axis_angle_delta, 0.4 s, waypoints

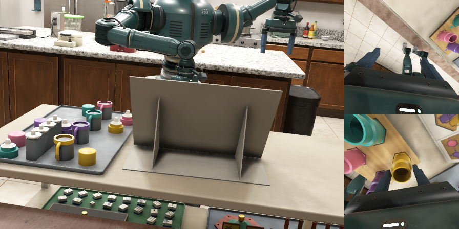R 489 -134 108, 0 0 -100, 59 -80 0, 58. L 372 282 310, 0 0 -100, 0 -100 0, 110. Base. Camera 1753 -590 494, -91 30 -29, 29 95 8

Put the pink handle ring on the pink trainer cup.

right position: -1.2 -1.3 5.6; rotation: -0.65 0.75 -0.14 0.1; gripper: 6.1
base: 0.0 0.0 0.0
